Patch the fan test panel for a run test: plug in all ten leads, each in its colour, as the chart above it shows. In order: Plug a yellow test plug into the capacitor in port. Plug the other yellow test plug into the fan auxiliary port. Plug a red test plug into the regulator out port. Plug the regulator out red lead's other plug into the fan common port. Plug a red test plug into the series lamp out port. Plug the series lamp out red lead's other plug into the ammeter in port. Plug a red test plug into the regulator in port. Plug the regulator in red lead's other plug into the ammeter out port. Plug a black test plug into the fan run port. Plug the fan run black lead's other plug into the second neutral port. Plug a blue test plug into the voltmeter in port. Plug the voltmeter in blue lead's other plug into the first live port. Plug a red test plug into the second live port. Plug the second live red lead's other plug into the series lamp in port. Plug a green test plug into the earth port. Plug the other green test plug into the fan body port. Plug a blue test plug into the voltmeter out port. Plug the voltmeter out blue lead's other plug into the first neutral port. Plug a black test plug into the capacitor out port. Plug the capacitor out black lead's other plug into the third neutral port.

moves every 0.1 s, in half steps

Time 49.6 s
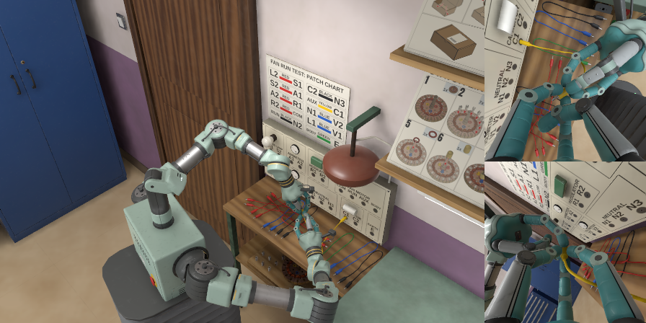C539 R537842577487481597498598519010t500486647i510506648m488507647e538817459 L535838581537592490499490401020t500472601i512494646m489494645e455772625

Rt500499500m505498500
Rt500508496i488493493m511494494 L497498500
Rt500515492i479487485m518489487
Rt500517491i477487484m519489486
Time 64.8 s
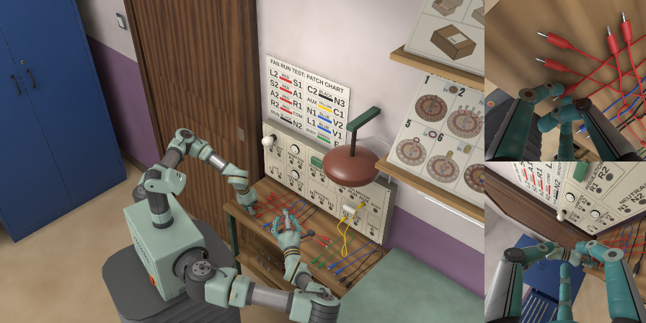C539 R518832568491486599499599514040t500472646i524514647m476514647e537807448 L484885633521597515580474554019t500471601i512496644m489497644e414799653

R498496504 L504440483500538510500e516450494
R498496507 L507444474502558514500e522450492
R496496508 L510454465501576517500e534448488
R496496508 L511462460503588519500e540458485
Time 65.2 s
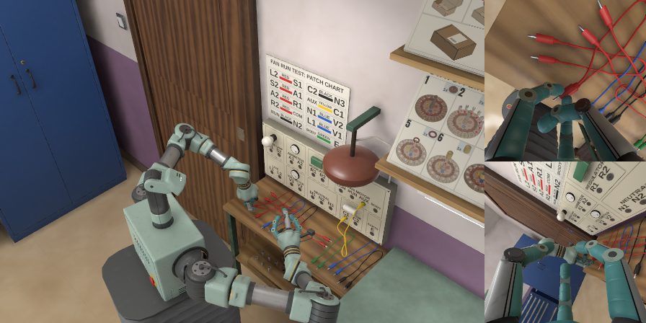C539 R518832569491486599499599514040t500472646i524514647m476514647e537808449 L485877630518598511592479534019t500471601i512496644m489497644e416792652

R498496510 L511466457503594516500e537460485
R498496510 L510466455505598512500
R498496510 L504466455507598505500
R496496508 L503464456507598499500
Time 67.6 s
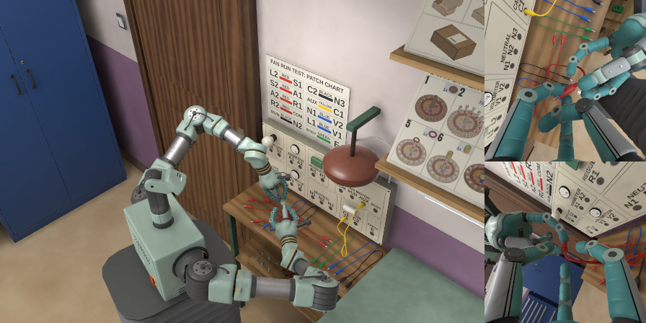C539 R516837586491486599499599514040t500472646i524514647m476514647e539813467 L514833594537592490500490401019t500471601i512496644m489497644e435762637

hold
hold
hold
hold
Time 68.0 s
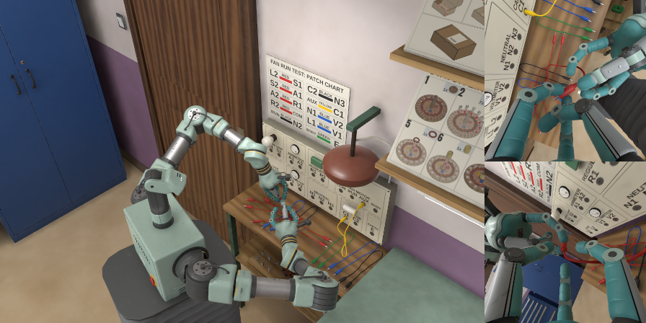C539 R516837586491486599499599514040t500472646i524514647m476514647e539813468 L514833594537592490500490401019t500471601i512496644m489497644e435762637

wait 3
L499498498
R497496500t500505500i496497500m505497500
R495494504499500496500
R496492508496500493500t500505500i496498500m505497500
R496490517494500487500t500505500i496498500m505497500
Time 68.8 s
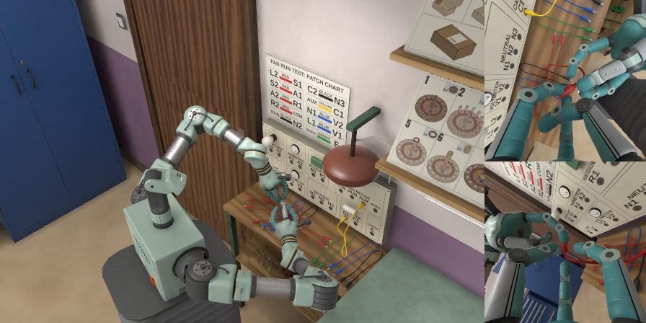C539 R516836586490487599500599513030t500477646i520512647m480511647e539812468 L515833594537592490500490401019t500471601i512496644m489497644e435762637

R495488519492498484500t500505500i496498500m505497500
R495488519494498484500t500505500i496498500m505497500
R496490514495500488500t500505500i496497500m505497500
R496494508496500493500t500505500i496497500m505497500
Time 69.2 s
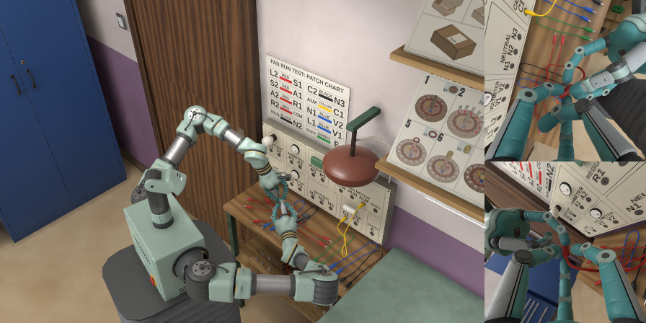C539 R516835589489491599508599510018t500483646i516509647m486508647e540809471 L515833594537592490500490401019t500471601i512496644m489497644e435762637

Rt500505500i496497500m505497500
Rt500505500i495498500m505497500
Rt500505500i495498500m505497500
Rt500502499i496498498m504498498
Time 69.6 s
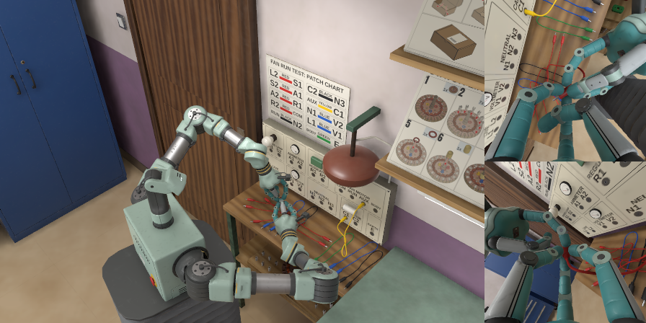C539 R516835589489492599509599509009t500488647i513507648m490506648e540808471 L515833594537592490500490401019t500471601i512495644m489496645e435762637

Rt500510494i485492491m515491490
Rt500518488i476486482m525486480
Rt500522486i472484478m529484476
Rm528485477
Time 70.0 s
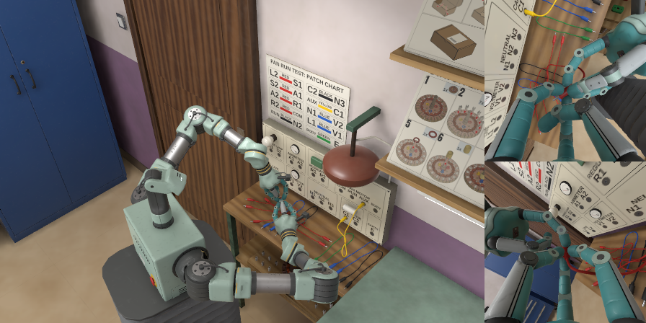C539 R516835590489492599509599509005t500490645i512506646m492504646e540808471 L515833594537592490500490401019t500472601i512496644m489497644e435762637

Rt500520487m527485478
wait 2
Li509495499m492495499
Li508495499
Lt500500501i508495499m492495499
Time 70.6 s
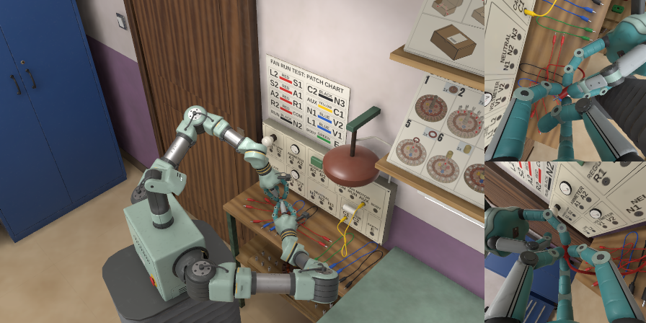C539 R516835590489492599509599509005t500490645i511506646m492504646e540808471 L515833594537592490500490401026t500471601i516493643m485494643e435762637

Li504497501m494496501
Li499499503m499498503
Li497500503m502499503
Ri472483478m528486478
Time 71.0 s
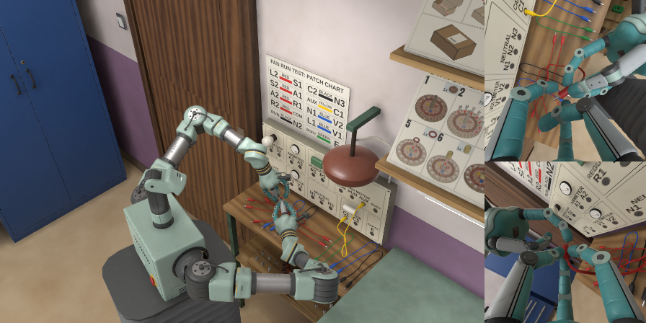C539 R516835590489492599509599509005t500490645i511506646m492504646e540808471 L515833594537592490500490401032t500471602i519490646m481490646e435762637

hold
hold
L495488507
R499496498500502500500 L493476516500498500500
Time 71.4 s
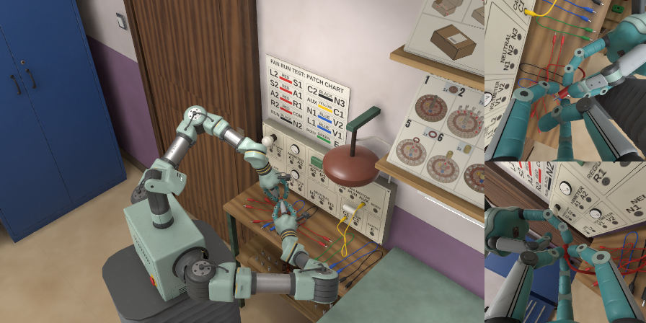C539 R516835590489492599509599509005t500490645i512506646m492504646e540808471 L515833594537592490500490401029t500471602i517491646m483490646e435762637

R504496502498508501500 L483464530503488503500
R511494507494518505500 L474460537504476507500
R520494515491534508500 L461468538507460512500
R531492521488548510500 L453482534510448515500
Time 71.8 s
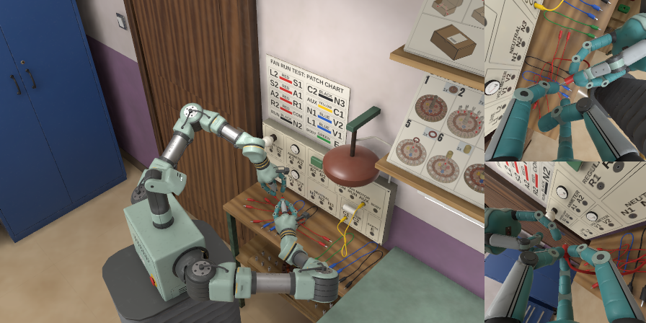C539 R517835590496494600508599507005t500490645i512506646m492504646e540807472 L512828599535594495509491401029t500471602i517491646m483490646e431759637

R539494528488560510500e498492564 L446494529510436518500
R550496532486572511500e493500586 L439502527511428522500
R556500536486582511500 L434506526510420525500
R562502540488590510500 L429508527507414528500e516466469
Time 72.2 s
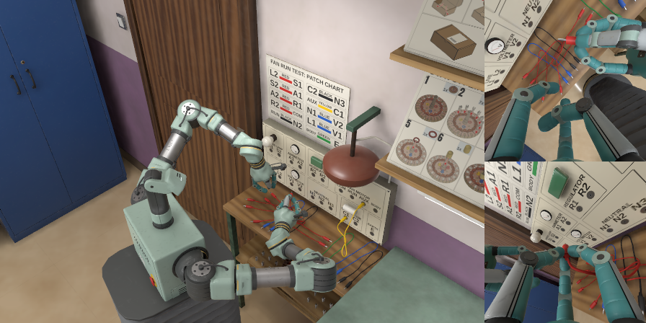C539 R525834595528500596503600500005t500490645i512506646m492504646e540807482 L503828604524597510542499409029t500471602i517491646m483490646e431753634

R564504543491590508500 L428510529506410529500
R567502546497582505500 L426510530501408530500
R569500552500566503500t500519488i472483477m528487478 L427510532499408530500
R571498558503546503500 L427510532494408531500
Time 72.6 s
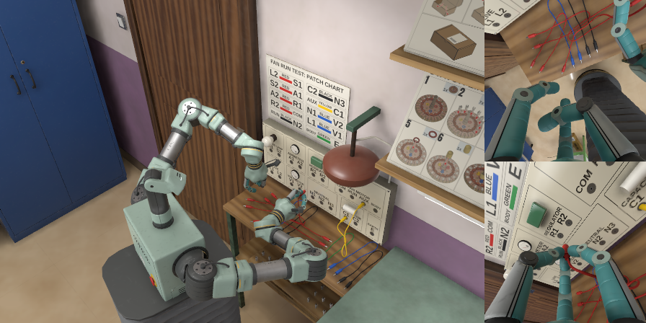C539 R536835602565504576498600496005t500490645i512506646m492505646e534816499 L492830609503598517578509438029t500471602i517491646m483491646e432749631

R568498558 L427510532491410530500
R555496548503514500500 L429510530489412527500
R541496534e491482530 L435510528489422525500
R524496519 L447508521491436520500
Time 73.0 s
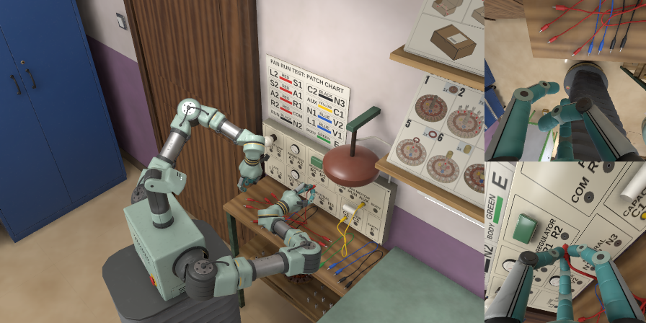C539 R546835610573504568497600497005t500490645i512506646m492505646e531817507 L481832614482598509595520478029t500471602i517491646m483491646e429752634

L462504513493456514500
L477502506495474509500
hold
L494498499500494503500
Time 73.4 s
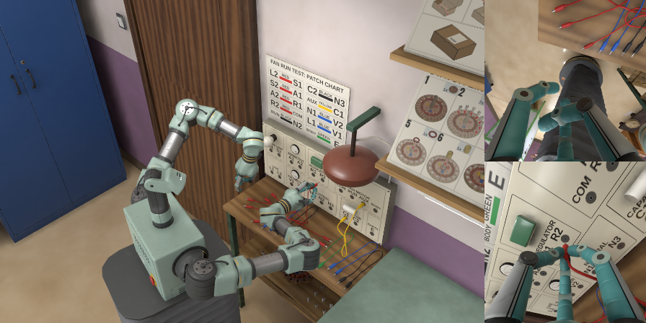C539 R547835611574504567498600497005t500490645i512506646m492505646e531816508 L476833615475597501597525495029t500471602i517491646m483491646e427753636

hold
hold
hold
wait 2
R499496496
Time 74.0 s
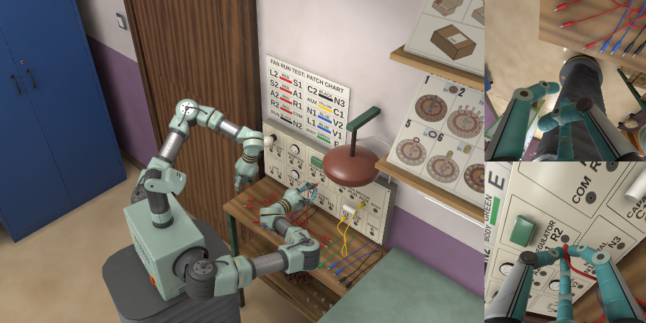C539 R547835611574504568498600497005t500490645i512506646m492505646e531816508 L476833616474597501597526497029t500471602i517491646m483491646e427753636

L501498494
hold
R499496496
hold
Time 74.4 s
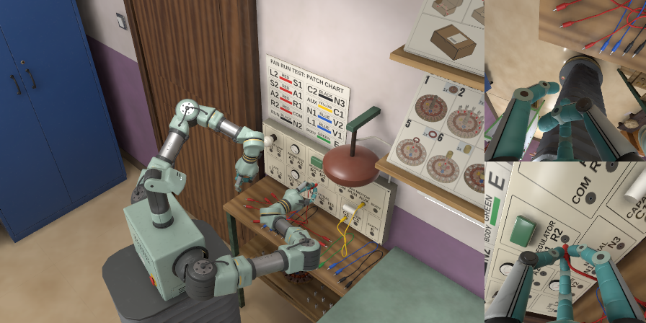C539 R547835611574504567497600497005t500490645i512506646m492505646e531816508 L476833615474597501597526496029t500471602i517491646m483491646e428753636

L499496498
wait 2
R503498503t501518489i471484477m528488479
R508498509
R514498517498502501500
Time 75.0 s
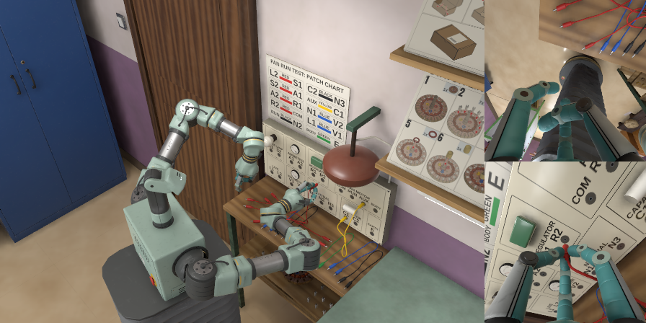C539 R548835611574504567497600497005t500490645i512506646m492505646e531816509 L476833615474597501597526496029t500471602i517491646m483491646e428753636

R519498520
R521498522
R522498521
R521498519
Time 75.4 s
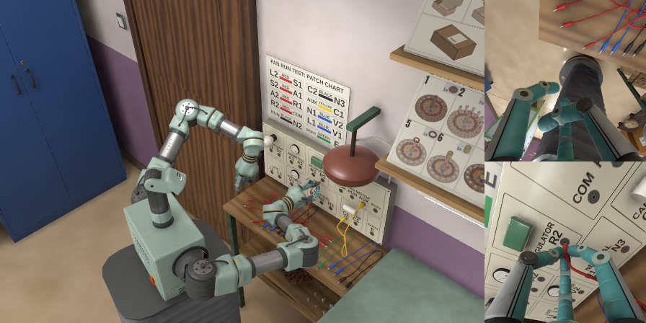C539 R551835615574505567497600497005t500490645i512506646m492505646e530815511 L476833615474597501597526496029t500471602i517491646m483491646e428753636

R520496517
R518496516
R522496518
R518498516
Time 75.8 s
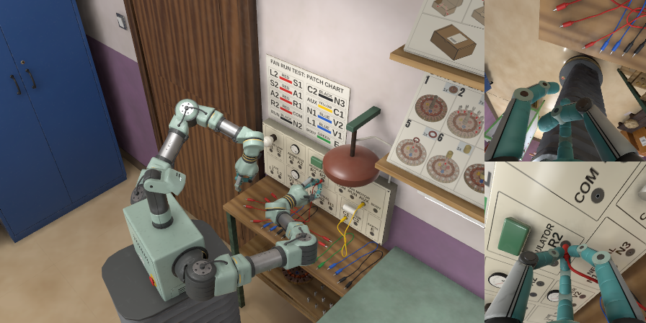C539 R553835617574505567497600497005t500490645i512506646m492505646e529814513 L476833615474597501597526496029t500471602i517491646m483491646e428753636

R519498513
hold
Rt500520488i472484479m526484478
hold
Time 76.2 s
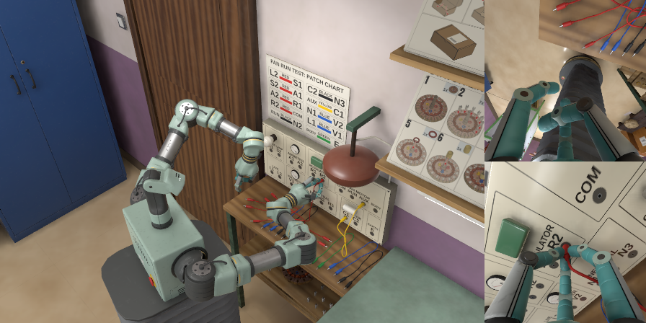C539 R554835618574505567497600497005t500491645i512507646m492505646e529813514 L476833615474597501597526496029t500471602i517491646m483491646e428754636

hold
hold
hold
R504498502
R500498497
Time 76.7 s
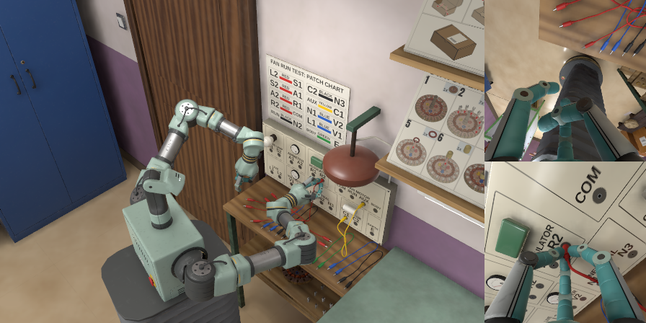C539 R554835618574505567497600497005t500491645i512507646m492504646e529813514 L476833615474597501597526496029t500471602i517491646m483491646e428754636

R498498494
R496498495
R496498495
hold
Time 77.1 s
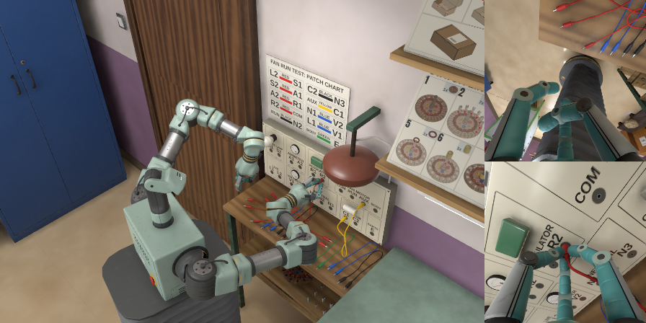C539 R554835618574504567497600497005t500490645i512506646m492504646e529814513 L476833616474597501597526496029t500471602i517491646m483491646e428754636

hold
Rt500518489i475486482m524487482
Rt500514492i480489487m519490487
hold
Rt500511494i484491491m515492490 L499500496
Rt500504498i494497497m506497497 L500516497499500493500
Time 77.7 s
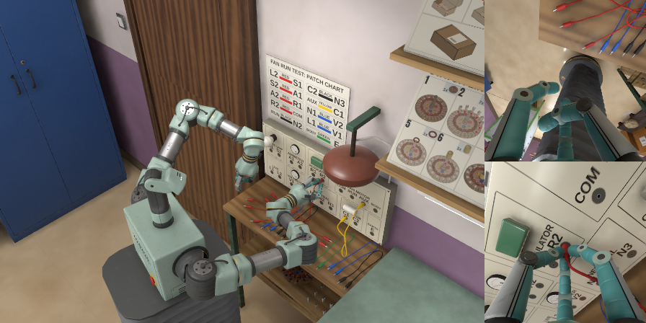C539 R554835618574504567497600497006t500490645i512506646m492504646e529814513 L476833615474597501597526496029t500471602i517491646m483491646e428753636

Rt500499500i500501500m499500500 L502542496500500484500
R499498498t500498500i501501500m499501500 L504584499499500470500
Rt500497499i502501499m498501499 L507622502498500457500
R502496499t500497499i503502499m497502499 L511656507497500446500
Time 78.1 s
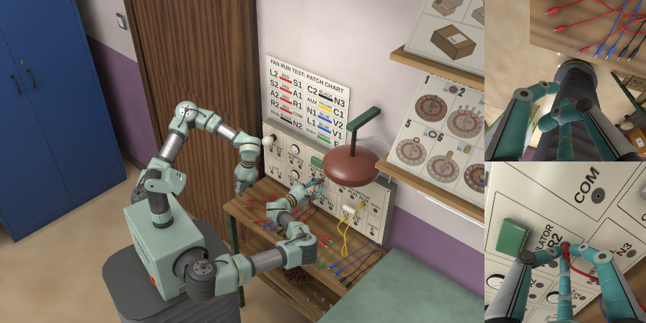C539 R554835617574505567497600497011t500487646i514508647m490505646e529814513 L477843616485599501599515496029t500471602i517491646m483490646e425760641

R499496498t500488501i510506500m488508500 L512670508497500440500e451622564
R492494491t500487501m487508500 L514664507496500441500e448636559
R482494481t500490501m490506501 L511646504497500446500e446638550
R464490463 L508608501497500459500
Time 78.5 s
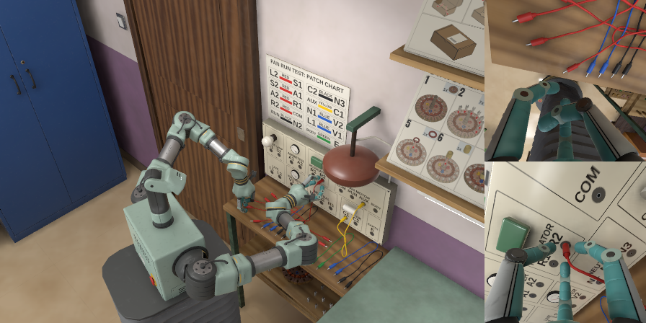C539 R553835617574505567497600497036t500474646i523513647m478513646e529814512 L480868618514599500599486497029t500471602i517491646m483490646e417778650

R444486442503498500500e513508469 L506570501498500473500
R426482421506490498500m499501500e521514444 L503534500500500484500
R414482402511476494500e531510415 L500514497
R415490388518454490500e540500379
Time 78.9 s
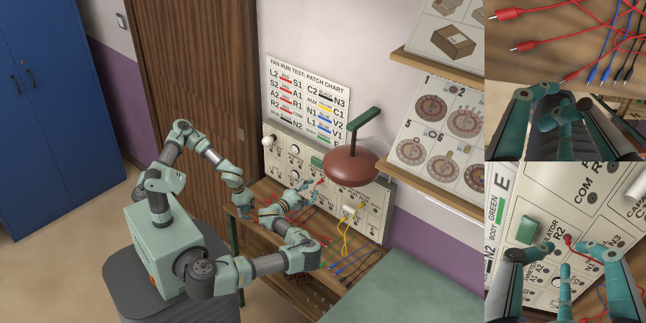C539 R544833608572503570498600498039t500472647i524513647m476514647e532816505 L481877618525597499597475497029t500471602i517491646m483490646e413788652

R419500383521434488500e544482349
R425508385521422488500e541466336
R432514390519414489500e530462335
R434516396515414490500e518458353
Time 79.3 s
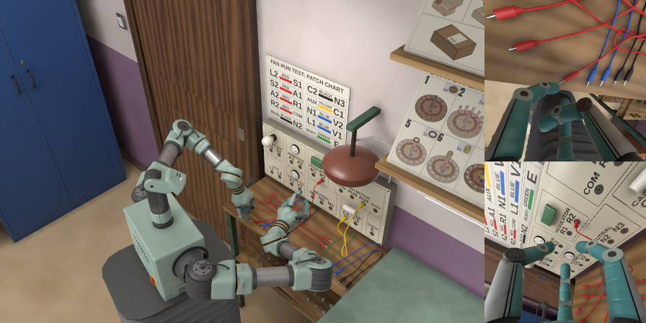C539 R532833592544490589502599510039t500472647i524514647m476514646e539813483 L481877618526597499597474497029t500471602i517491646m483490646e413788652

R440518402509416492500e509454370
R443518409505420493500e503456391
R453518425499432496500e498470413
R464516441496448498500
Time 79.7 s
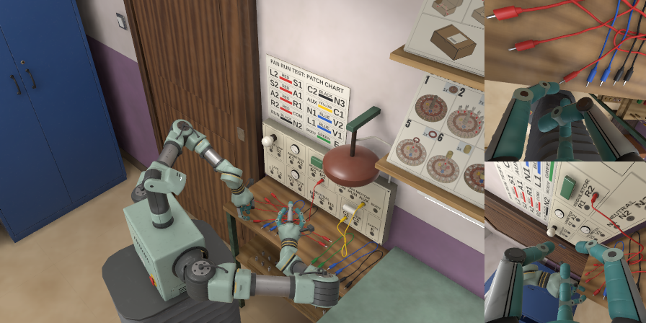C539 R523835579505484599500599516039t500472647i524514647m476514646e540807465 L481877618526597499597474497029t500471602i517491646m483490646e413788652

R478512461494466499500
hold
hold
hold
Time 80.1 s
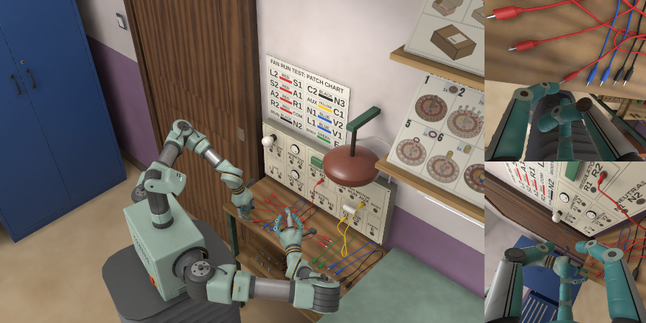C539 R520836574491486599498599514039t500472647i524514647m476514646e540805460 L481877618526597499597474497029t500471602i517491646m483490646e413788652

hold
hold
L504504499500502500500
L511512501
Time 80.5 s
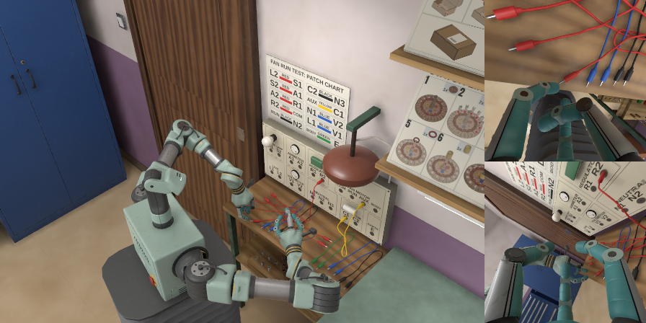C539 R520837574491486599498599514039t500472647i524514647m476514646e540805460 L481877618526597499597474497029t500471602i517491646m483490646e413788652

L521526501499504498500
L530538501499506498500
R497498500 L530542501
L526542500502506499500
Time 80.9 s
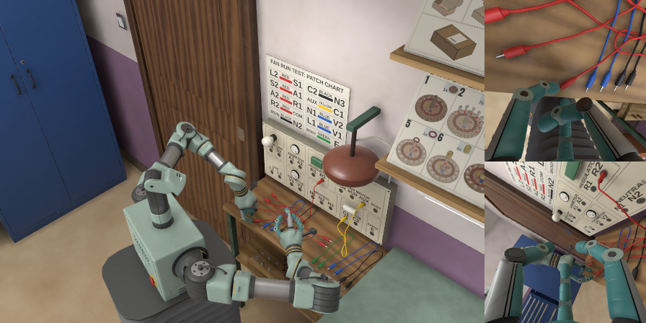C539 R520837574491486599498599514039t500472647i524514647m476514646e540805460 L485882618526597498596474494029t500471602i517491646m483490646e417791652

L516532500
L509522498
L503512497
L500504497500500500500
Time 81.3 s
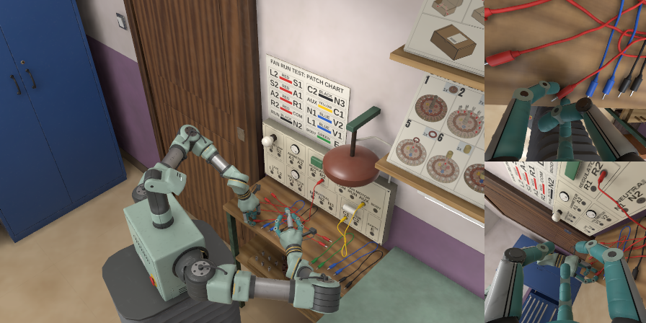C539 R520837574491486599498599514039t500472647i524514647m476514646e540805460 L488886618526596498596474493029t500471602i517491646m483491646e420794651

L499502498i499500501m500500501
Li499499501m500500502
Li499498502m500499503
hold
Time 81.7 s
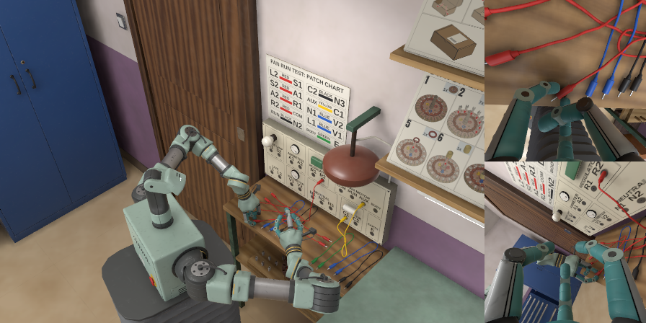C539 R520837574490486599498599514039t500472647i524514647m476514646e540805460 L488886618526596498596474493028t500471602i516491647m484491647e420794651

Li491503500m508504500
Li483509490m517510490
Li485508491m515509491
Li490503494m512503493
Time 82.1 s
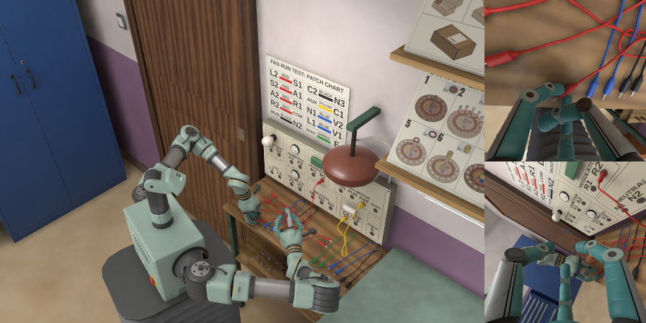C539 R520837575491486599498599514039t500472647i524514647m476514646e540805460 L488887618526597498596474493018t500471602i511497645m489498645e420795651

Li491499496m511499495
Lm510499496
Lt500501499
hold
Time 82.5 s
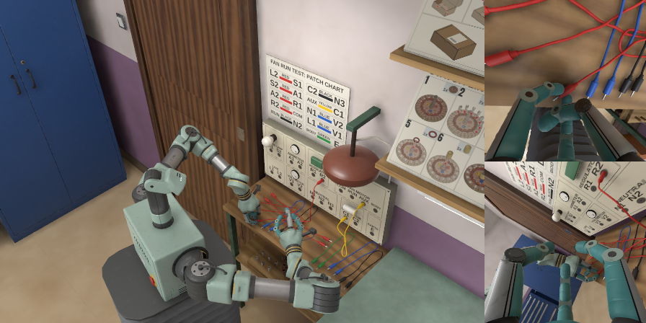C539 R520837574491486599498599514039t500472647i524514647m476514646e540805460 L488887618526597498596474493019t500472602i512496645m490497645e420795651

hold
hold
hold
hold
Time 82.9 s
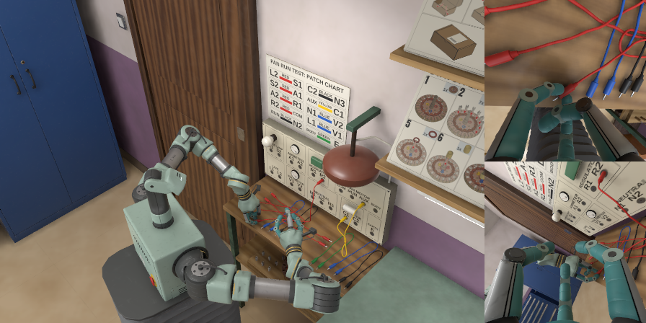C539 R520837574491486599498599514039t500472647i524514647m476514646e540805460 L488887618526597498596474493018t500472601i512496645m490497645e420795651

hold
L497498500
hold
hold
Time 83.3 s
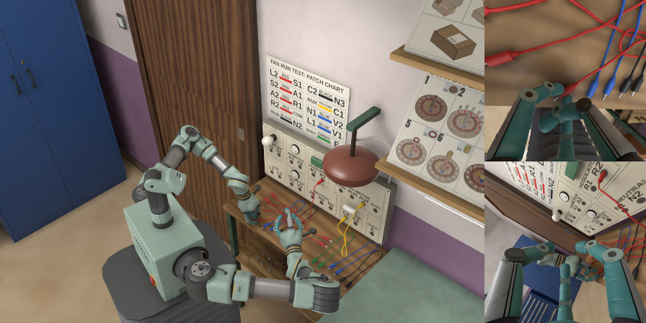C539 R520837574491486599498599514039t500472647i524514647m476514646e540805460 L488887618526597498596474493018t500473601i512496645m490497645e420795651

hold
L497492500
R498496501 L500482500
R497496505 L503458500501506502500
R498496510 L509436498503514503500
